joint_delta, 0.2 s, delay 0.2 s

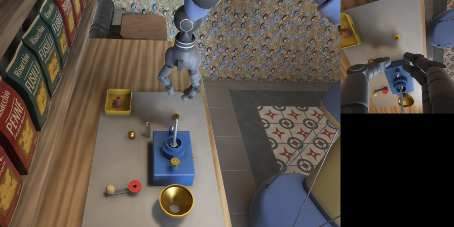R joints 131 43 -130 111 -71 24 6, 722 -307 200, 1 0 -100, -83 56 0, 28, tips 0 -27 176, 15 24 178, -15 24 178. Torso joints 591. Camera 1049 344 843, -29 -63 -72, -93 36 7

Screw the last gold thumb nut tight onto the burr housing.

R447541472526537419384501t500501500i500500500m500500500
